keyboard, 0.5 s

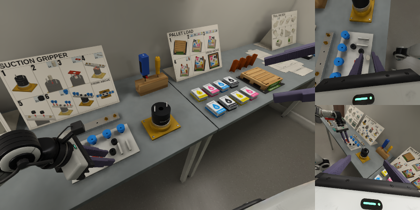R 296 188 300, -79 51 34, 29 -18 94, 128. L -178 471 223, 35 87 35, 70 0 -71, 33. Base. Camera 521, 0 69 72, 100 0 0

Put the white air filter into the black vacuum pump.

L> f4 x33
